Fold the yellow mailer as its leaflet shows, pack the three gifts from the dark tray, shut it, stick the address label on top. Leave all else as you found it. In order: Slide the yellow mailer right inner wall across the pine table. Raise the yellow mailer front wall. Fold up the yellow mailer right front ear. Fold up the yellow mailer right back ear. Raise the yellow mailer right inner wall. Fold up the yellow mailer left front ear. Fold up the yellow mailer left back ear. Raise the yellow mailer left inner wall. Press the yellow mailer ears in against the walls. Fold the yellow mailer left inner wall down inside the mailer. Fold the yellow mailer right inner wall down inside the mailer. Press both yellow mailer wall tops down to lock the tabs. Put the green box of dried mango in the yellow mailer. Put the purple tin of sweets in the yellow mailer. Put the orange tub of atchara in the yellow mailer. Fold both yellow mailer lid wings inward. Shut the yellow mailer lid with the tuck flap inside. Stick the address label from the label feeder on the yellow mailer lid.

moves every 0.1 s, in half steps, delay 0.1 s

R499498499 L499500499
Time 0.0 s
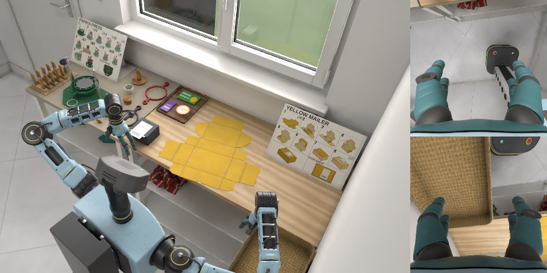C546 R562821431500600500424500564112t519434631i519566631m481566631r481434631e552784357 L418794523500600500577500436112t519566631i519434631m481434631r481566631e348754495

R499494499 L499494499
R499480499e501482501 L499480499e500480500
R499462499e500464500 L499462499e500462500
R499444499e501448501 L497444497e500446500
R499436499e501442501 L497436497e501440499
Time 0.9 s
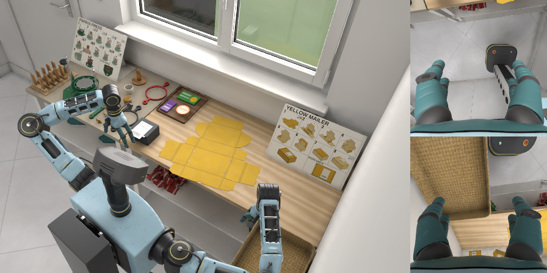C546 R562807431500600500424500564112t519434631i519566631m481566631r481434631e552770357 L418781523500600500577500436112t519566631i519434631m481434631r481566631e349740495

hold
hold
hold
B502500501
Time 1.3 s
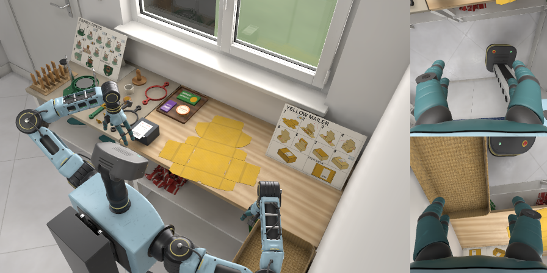C546 R562806431500600500424500564112t519434631i519566631m481566631r481434631e552768357 L418779523500600500577500436112t519566631i519434631m481434631r481566631e348739495

B509501503
B520503507
B532505511
B543506515
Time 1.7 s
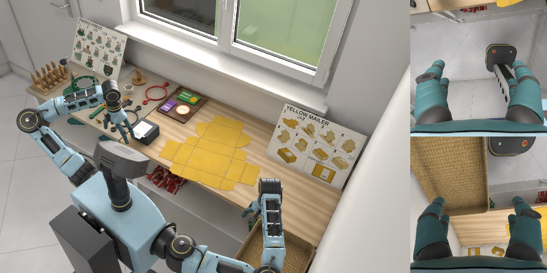C546 R563805436500600501423500563112t519434631i519566631m481566631r481434631e555768361 L419778526500600500577500437112t519566631i519434631m481434631r481566631e350739497

B551508517
B555509519
B556509519
B555508519
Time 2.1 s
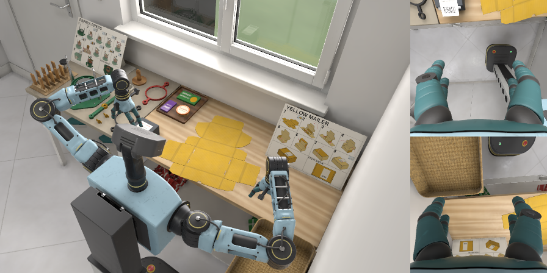C546 R575806466500600500419500559112t519434631i519566631m481566631r481434631e570768391 L425779548500600500581500441112t519566631i519434631m481434631r481566631e357739514

B550507518
B543506515
B533505512
B522503508
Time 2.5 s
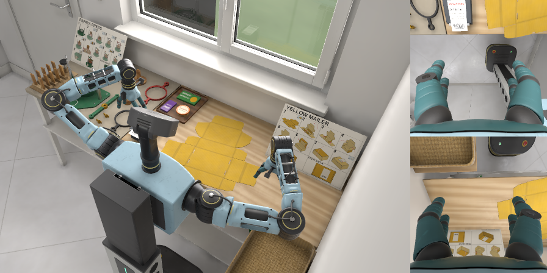C546 R581806488500600500417500555112t519434631i519566631m481566631r481434631e580768413 L428779563500600500583500445112t519566631i519434631m481434631r481566631e362739527

hold
hold
hold
L500500497 B501500500
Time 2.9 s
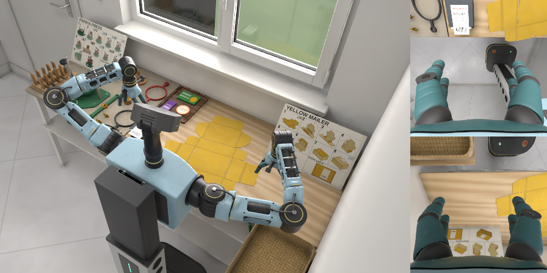C546 R581805490500600500416500555112t519434631i519566631m481566631r481434631e581768415 L428779564500600500584500445112t519566631i519434631m481434631r481566631e362739528

L506510511500500497500
L513520524500498492500
L518534532500496483500
L527548541500494475500e494536520
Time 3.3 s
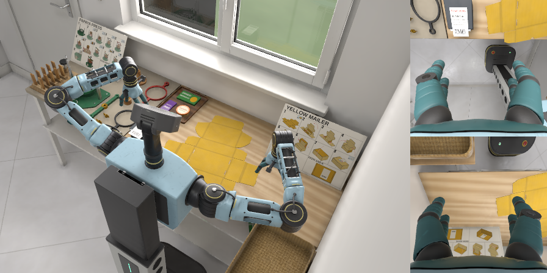C546 R582806491500600500416500555112t519434631i519566631m481566631r481434631e582768416 L430782568504600500584497446112t519566631i519434631m481434631r481566631e363741530

L536568555501492467500e494546525
L547590572503490460500e496556530
L555612583504486456500e497572534
L561632586506484452500e496588533
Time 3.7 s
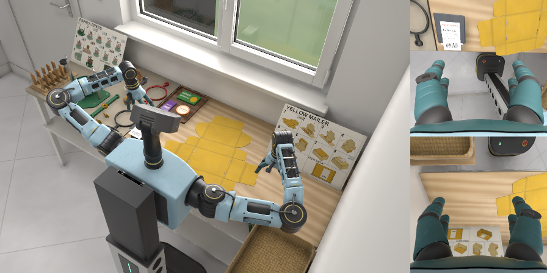C546 R582806491500600500416500555112t519434631i519566631m481566631r481434631e582768416 L438795578524597500584479450112t519566631i519434631m481434631r481566631e362749535

L565654585508482449500
L570672578514484446500
L574684570525490449500
L579680562548508455500e514616514
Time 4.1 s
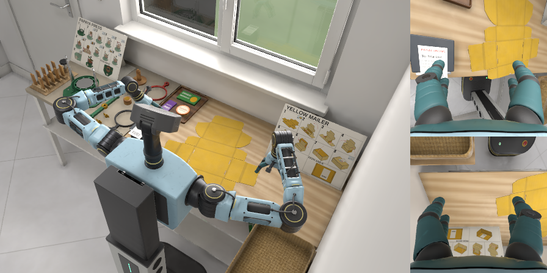C546 R582806491500600500416500555112t519434631i519566631m481566631r481434631e582768416 L449822592550586508579458456112t519566631i519434631m481434631r481566631e363768540

L592654558583534462500e525616511
L610606548627564471500e531604508
L629550529664588485500e540596508
L637496507688600498500
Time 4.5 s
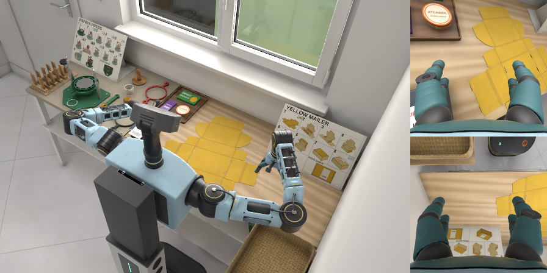C546 R582806491500600500416500555112t519434631i519566631m481566631r481434631e582768416 L467842602570562534554484417112t519566631i519434631m481434631r481566631e367787542

L637442490698600502500
L627400474694590501500
L614376450681584494500e543524525
L603374419667584491500e541514527
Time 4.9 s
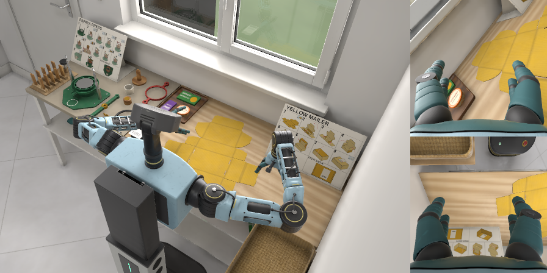C546 R582806491500600500416500555112t519434631i519566631m481566631r481434631e582768416 L489829600591520536509576436112t519566631i519434631m481434631r481566631e375794545

L589396385656590491500e541506530
L572432360648596495500e541498532
L549478349640600501500e541492532
L522518350633602511500e544490532
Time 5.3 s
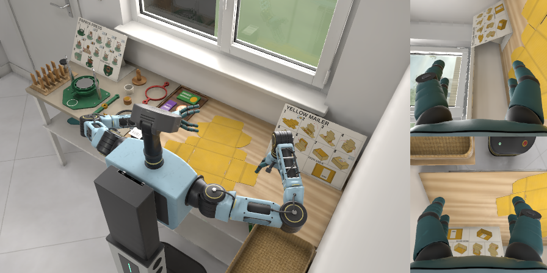C546 R582806491500600500416500555112t519434631i519566631m481566631r481434631e582768416 L502815579600502493499599517112t519566631i519434631m481434631r481566631e381795550

L494556370622602522500e543486531
L469584398610600534500e543482531
L446600435601594544500e541480530
L428606476594584553500e540478528
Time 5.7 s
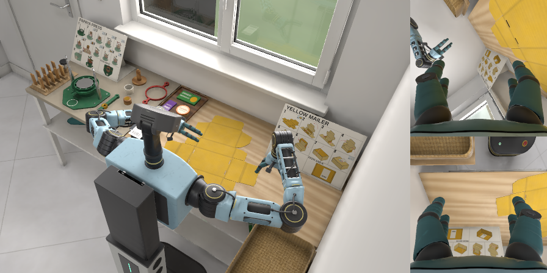C546 R582806491500600500416500555112t519434631i519566631m481566631r481434631e582768416 L499827559580535452513569572112t519566631i519434631m481434631r481566631e387792554

L415602512586574561500
L408588544581562563500
L408570567575550563500
L413548582569540561500
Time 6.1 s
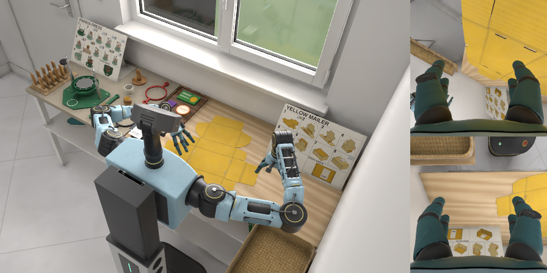C546 R582806491500600500416500555112t519434631i519566631m481566631r481434631e582768416 L484844564542579455527537589112t519566631i519434631m481434631r481566631e392788558

L418530588562532556500e527480515
L427512588554524551500
L437502578547516544500
L449494565538512535500
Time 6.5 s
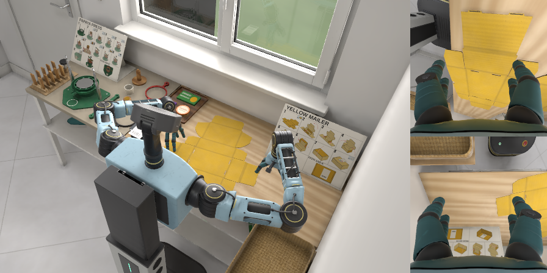C546 R582806491500600500416500555112t519434631i519566631m481566631r481434631e582768416 L471848578511597479533516593112t519566631i519434631m481434631r481566631e395784560

L461490551530508527500
L473490535521504518500
L486494520511502511500
L494496509
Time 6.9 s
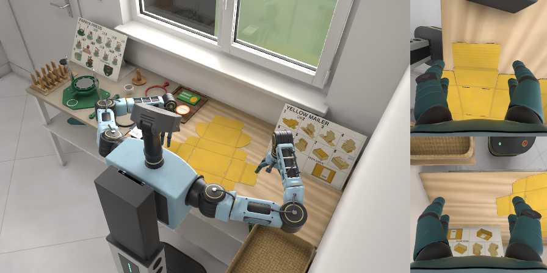C546 R582806491500600500416500555112t519434631i519566631m481566631r481434631e582768416 L466847586499600492535508593112t519566631i519434631m481434631r481566631e396783561

hold
L497498500501500501500
hold
hold
hold
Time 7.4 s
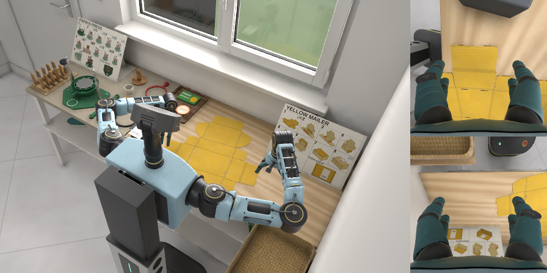C546 R582806491500600500416500555112t519434631i519566631m481566631r481434631e582768416 L466847586497600493535507593112t519566631i519434631m481434631r481566631e397782561

hold
L497498497
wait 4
R500500500501500499500
R503504508504502496500
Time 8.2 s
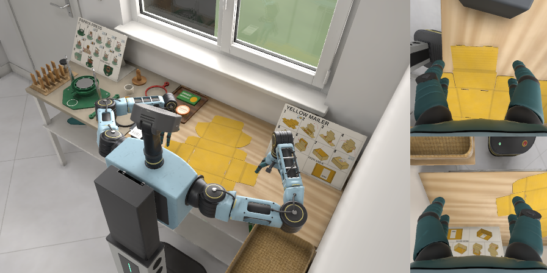C546 R582806491500600500416500555112t519434631i519566631m481566631r481434631e582768416 L465847586497600493535507593112t519566631i519434631m481434631r481566631e396782561

R511510523513502490500
R520516542521504482500
R530518561531504474500
R538518580541502467500
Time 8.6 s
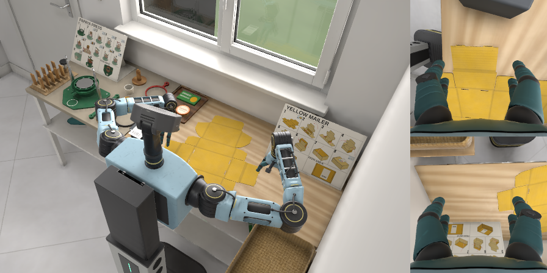C546 R585808495506600507417501556112t519434631i519566631m481566631r481434631e582769416 L465847586497600493535507593112t519566631i519434631m481434631r481566631e396782561

R544514597552500462500
R546502613564496456500
R543488624573492455500
R536470631580486456500
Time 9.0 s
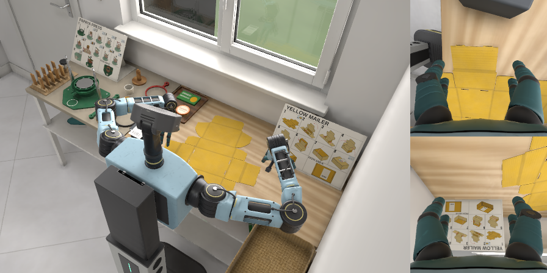C546 R593810513526590535418502557112t519434631i519566631m481566631r481434631e582770418 L465847586497600493535507593112t519566631i519434631m481434631r481566631e396782561

R523456633586478459500
R505444629590470463500e499518504
R481436622590458469500e500514506
R454434612586444473500e501514510
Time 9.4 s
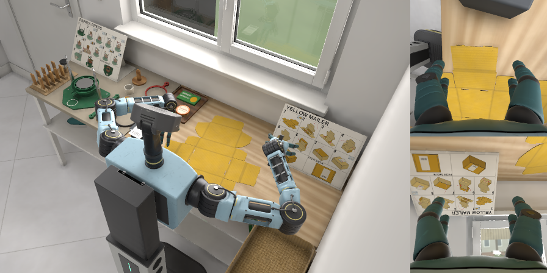C546 R597801539536551578410496544112t519434631i519566631m481566631r481434631e582774419 L465847586497600493535507593112t519566631i519434631m481434631r481566631e396782561

R423440598578428476500e501522521
R391458584564412473500e503524537
R362488568545398469500e503528554
R345526551524390462500e502530572
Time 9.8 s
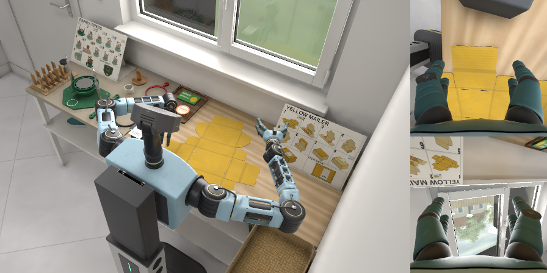C546 R584792553507516599400499507112t519434631i519566631m481566631r481434631e582776422 L465847586497600493535507593112t519566631i519434631m481434631r481566631e396782561

R343572533498388453500e499532589
R360614516474392446500e493530600
R388646502456404439500e488524609
R425664490442418434500e481518613
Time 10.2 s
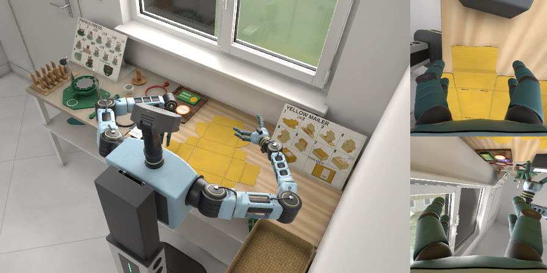C546 R556807559447526581423524441112t519434631i519566631m481566631r481434631e582782439 L465847586497600493535507593112t519566631i519434631m481434631r481566631e396782561

R463666480433432428500e472518613
R500652475429448424500e468510609
R530632470428462422500e462506603
R551604469430476425500e461500593
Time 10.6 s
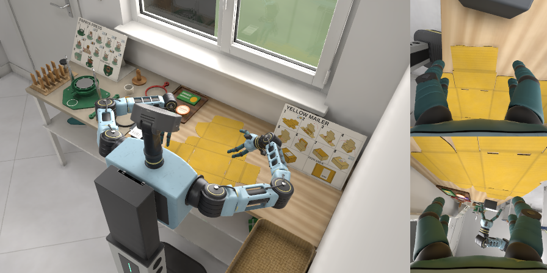C546 R553835555446573542459520411112t519434631i519566631m481566631r481434631e577785456 L465847586497600493535507593112t519566631i519434631m481434631r481566631e396783561

R562578469435488429500e459496586
R566552470442496434500e459496575
R562530474450500439500e461496565
R554516477459502448500e463498554
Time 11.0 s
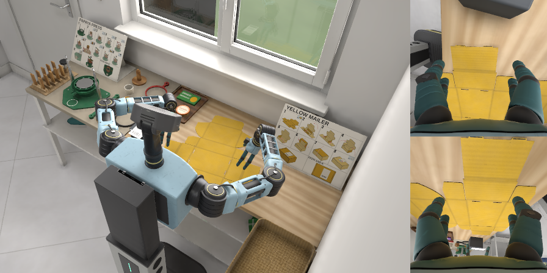C546 R564846549476597509468501405112t519434631i519566631m481566631r481434631e571784468 L465847586497600493535507593112t519566631i519434631m481434631r481566631e396782561

R544504481469504458500e470498544
R531498486477504469500e476498530
R518496490489504480500
hold
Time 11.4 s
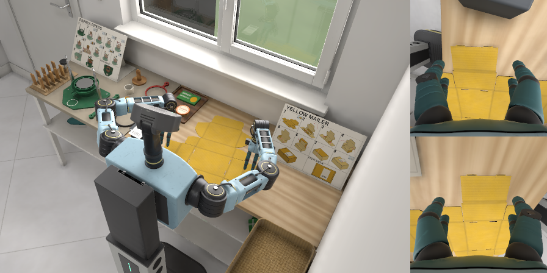C546 R571847547496600494465493407112t519434631i519566631m481566631r481434631e568784473 L465847586497600493535507593112t519566631i519434631m481434631r481566631e396782561

R503498497499500496500
hold
hold
hold
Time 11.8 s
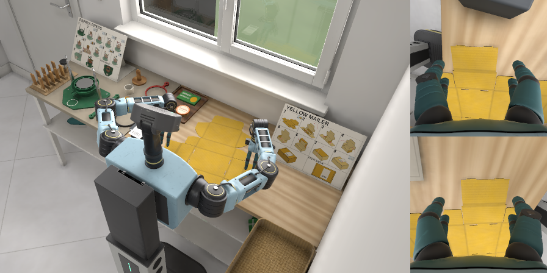C546 R571847546498600493465493407112t519434631i519566631m481566631r481434631e567784474 L465847586497600493535507593112t519566631i519434631m481434631r481566631e396782561

hold
hold
R499498496
R497498494
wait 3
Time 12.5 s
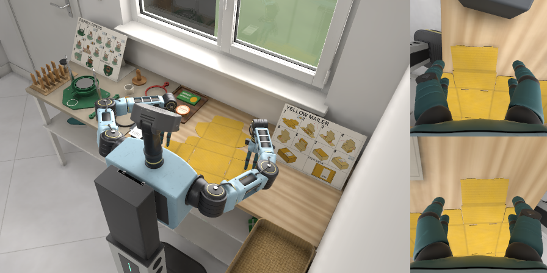C546 R571847546498600493465493407112t519434631i519566631m481566631r481434631e568784473 L465847586497600493535507593112t519566631i519434631m481434631r481566631e396782561

R504536510 L504538510
R510570521 L509570520
R510570521 L507572521
hold
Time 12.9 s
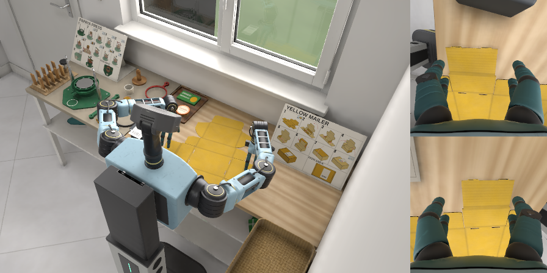C546 R572855549497600493465492407112t519434631i519566631m481566631r481434631e563787478 L466855589497600492535508593112t519566631i519434631m481434631r481566631e399786561

hold
R499500496
hold
L501498499501500499500
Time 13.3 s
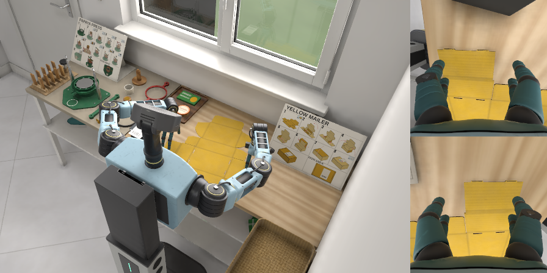C546 R573857549498600493465493407112t519434631i519566631m481566631r481434631e562787478 L466857589497600493535507593112t519566631i519434631m481434631r481566631e400786561

L501500499
hold
hold
R497490483500502500500 L499520482
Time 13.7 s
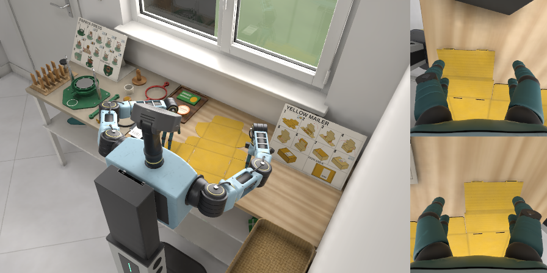C546 R573857549498600493465493407112t519434631i519566631m481566631r481434631e562787478 L466857589498600493535507593112t519566631i519434631m481434631r481566631e400786561

R496488470 L498540467500502500500
R496514465 L498540467
R496548470501502501500 L499524479
R496562479 L499518490
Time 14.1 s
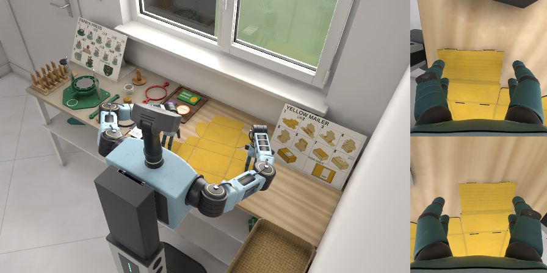C546 R572859545498600494464493407112t519434631i519566631m481566631r481434631e566789474 L466863585498600494536507593112t519566631i519434631m481434631r481566631e399788560

R497554486 L499524496
R494532486 L496522490
R491516480 L494514486
R486506466500506500500 L493504487500506500500
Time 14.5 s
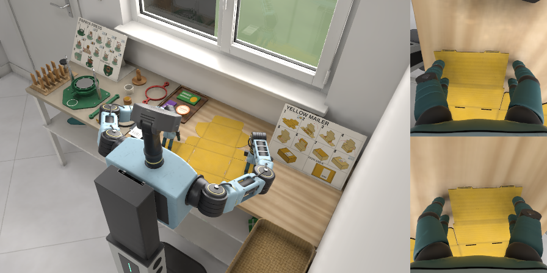C546 R571866543497600494464493407112t519434631i519566631m481566631r481434631e566792472 L466866584498600494536507593112t519566631i519434631m481434631r481566631e399789560

R477500452500512500500 L494500494500512500500
R473498442499516501500 L499500501500516500500
R470498439499518501500 L500500506500518500500
R467500439499518501500 L503500506500520500500
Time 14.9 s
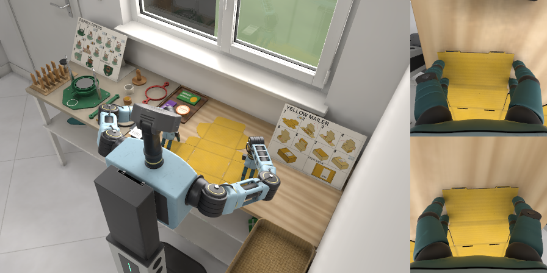C546 R567866535497600494457494410112t519434631i519566631m481566631r481433631e571792463 L465866584498600494543506590112t519566631i519434631m481434631r481567631e399789560

R467500439499518501500 L503500506500520500500t500499500
R466500441499518501500 L504500504499518501500r500499500
R469500444499518501500 L503500503499518501500r500498501
R477500460499514501500r500501501 L501500501
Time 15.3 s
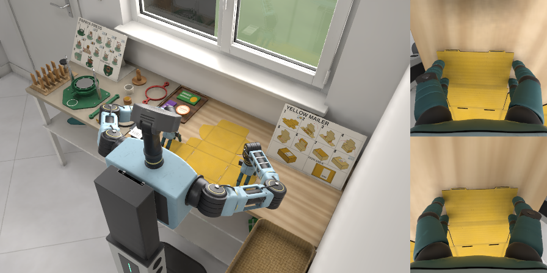C546 R562866525497600495447494415112t519434631i519566631m481566631r481433631e575793454 L466866585496600494552507585112t519565631i519434631m481434631r481566631e400789560

Rr500502501
hold
Lt500501500
hold
hold
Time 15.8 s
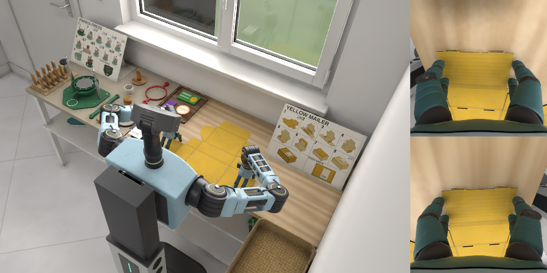C546 R560866523496600495444493417112t519434631i519566631m481566631r481433631e576793453 L466866585496600494555507583112t519566631i519434631m481434631r481566631e400789560

R503488503i500488500m500488500r500501500 L504488504t500495500i500505500m500505500r500495500
R507474510 L509474511
R507450510i500489500m500489500 L509450511t500495500i500505500m500505500
R503434506i500490499m500490499 L506434506i500502500m500502500r500498500
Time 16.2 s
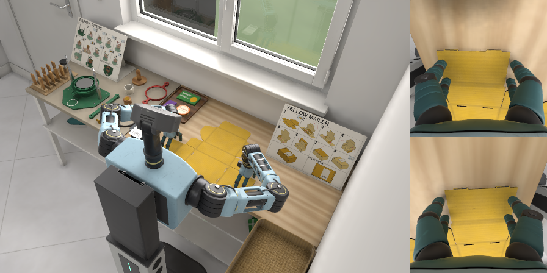C546 R561863524496600494445493417105t519434631i519555632m481555632r481434631e576792453 L467863587496600494555507583106t519561631i519439631m481439631r481561631e401788561

R500444500i500489500m500489500 L500444500t500489502i500516503m500516503r500484503
Ri500489500m500489500 Lt500499500i500502500m500502500r500498500
Ri500488500m500488500 L497488497t500492501i500512502m500512502r500488502
Ri500489500m500489500 Lt500504499i500495498m500495498r500505498
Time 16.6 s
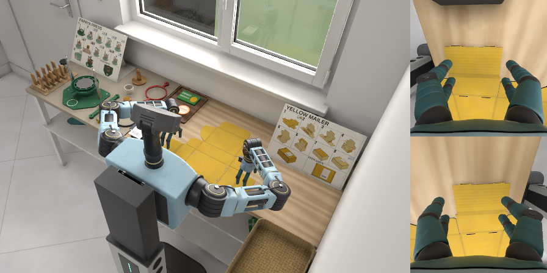C546 R561856525496600494445493417093t519434631i519544631m481544631r481434631e577789453 L467856587496600494555507583094t519556632i519446633m481446633r481554633e400786561

Ri500494500m500494500r500501500
Rt500513503i500487499m500487499r500518504 Li500493498m500493498
Rt500506500i500495500m500495500r500506500 Lr500504499
R500498497t500511500r500510500
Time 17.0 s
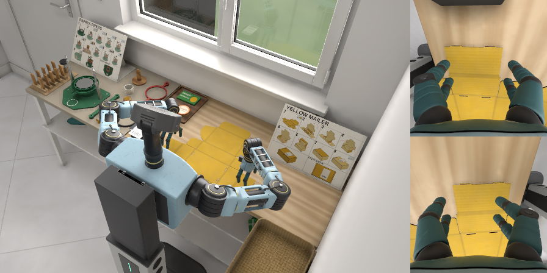C546 R561856525496600494445493417074t519442633i519532631m481532631r481444633e577789453 L467856587496600494555507583101t519559631i519442631m481442631r481558631e400786561

Rt500507498r500505498
Rt500509499r500508498 B497503500
Rt500510499r500509499 B488510499
Rt500511500r500510500 B480516498
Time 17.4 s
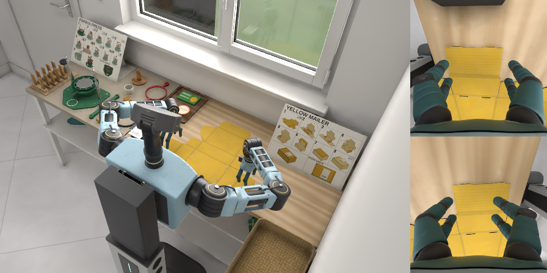C546 R561856524496600494445493417067t519450631i519533631m481533631r481450631e577789453 L467856587496600494555508583101t519559631i519441631m481441631r481559631e399786561

Rt500512500r500512500 L492496497501500499500 B479517497
Rt500512500r500512500 B487511498
Rt500505500r500510500
Rt500505500r500504500 L511504503
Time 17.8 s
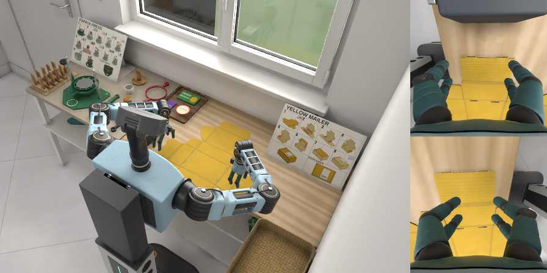C546 R551855521497600494444494417052t519464631i519533631m481533631r481463631e567789449 L457855584497600494555506583101t519559631i519441631m481441631r481559631e391786558

Ri500496499m500496499r500504499
Rt500512498i500482496m500482496r500517497
Rt500501500i500501500m500501500r500502500
hold
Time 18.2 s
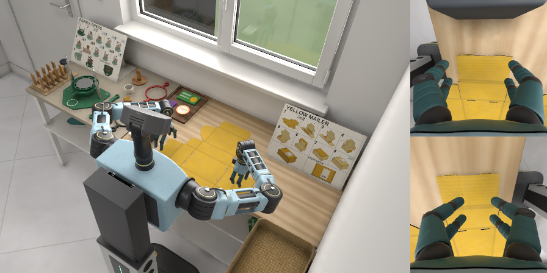C546 R553856521496600494444493417035t519472630i519523630m481523630r481474630e568789449 L459856584496600494555507583101t519559631i519441631m481441631r481559631e391786559

hold
hold
Ri500502500m500502500
hold
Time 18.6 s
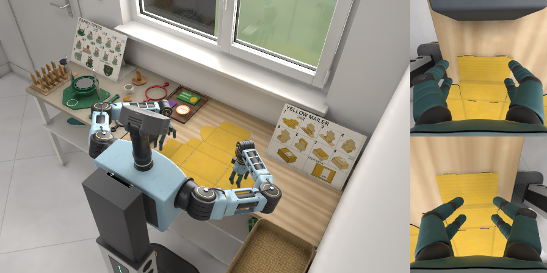C546 R553856521496600494444493417049t519467631i519533631m481533631r481468631e568789449 L459856584496600494555507583101t519559631i519441631m481441631r481559631e391786559

hold
R458502494510500493500 L540502489501500499500
R418508489518500487500 L582506480
R384510486528498483500 L617508470504500499500
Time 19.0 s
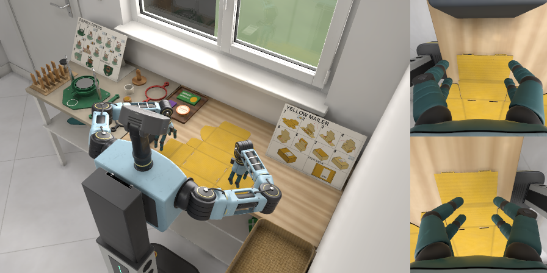C546 R550856521498600497444496417050t519467631i519533631m481533631r481467631e568789449 L462856584496600494555507583101t519559631i519441631m481441631r481559631e392786559

R375510483530498482500 L627508468506498497500
R371510485531498480500 L629508467
R370510483530498482500 L629510467504498496500
R371512485530498482500 L629510467504500496500
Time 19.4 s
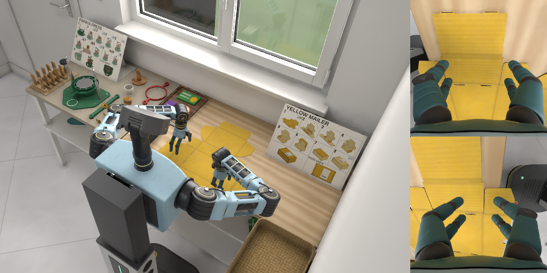C546 R527858519511598516446519418050t519467631i519533631m481533631r481467631e566794449 L485858578497600496555505584101t519559631i519441631m481441631r481559631e414790559

R371512485531498483500 L629510467507500496500
R371512485532498482500 L629508467507500496500
R378510486530498482500 L622508469507498496500
R412506489521498487500 L588504477
